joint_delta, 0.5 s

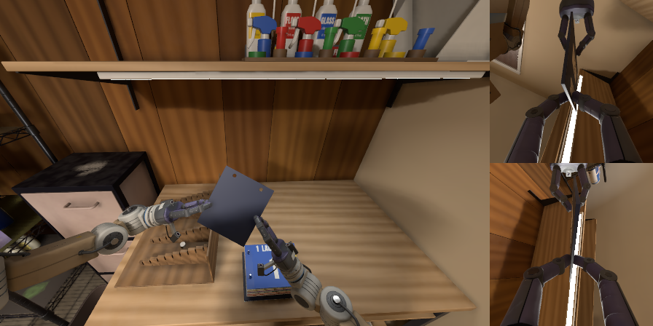R joints 4 6 -23 82 -27 55 -43, 396 -48 1137, 44 55 71, -87 7 48, 0, tips 0 -6 145, 0 8 146. L joints 55 40 -84 77 20 63 16, 426 89 1168, -5 -95 30, 87 -19 -46, 0, tips 0 8 146, 0 -9 147. Torso joints 611. Base. Head -2 32. Camera 106 -2 1502, 85 -3 -53, -3 -100 0

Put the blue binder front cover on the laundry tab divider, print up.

Rt500526483i500462472 L499500501500500500500536t500519500i500482499 B500500500 E501500
